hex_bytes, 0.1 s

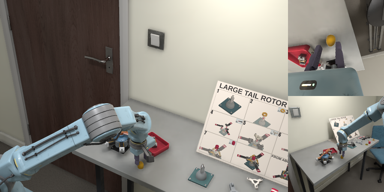R -1 1051 1138, 1 100 0, -73 1 -69, 38. Camera 1092, 1 54 84, 100 -2 0

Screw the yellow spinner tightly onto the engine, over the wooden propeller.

7FA80A861800800800793
